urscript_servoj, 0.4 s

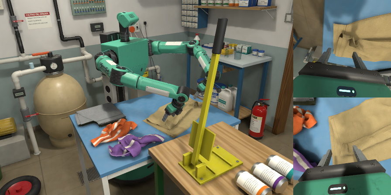R joints 92 27 -108 57 -62 103 -146, 663 -256 901, -51 5 -86, 10 99 0, 71. L joints 96 14 -115 58 124 -99 32, 642 125 901, -51 8 -86, -14 -99 -1, 72. Torso joints 595. Base. Camera 1413 -1237 1586, -63 67 -41, 74 67 -5
servoj([1.6110, 0.4778, -1.8854, 0.9903, -1.0825, 1.7898, -2.5537]) # right
rq_move(90) # right
servoj([1.6705, 0.2378, -2.0144, 1.0189, 2.1632, -1.7360, 0.5502]) # left
rq_move(89) # left
set_torso([0.595])
set_base([0.000, 0.000, 0.0000])

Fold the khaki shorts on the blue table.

servoj([1.6728, 0.5788, -1.8822, 1.3443, -1.2134, 1.5710, -2.4282]) # right
rq_move(83) # right
servoj([1.7545, 0.3168, -2.0241, 1.3162, 2.0647, -1.4669, 0.7457]) # left
rq_move(77) # left
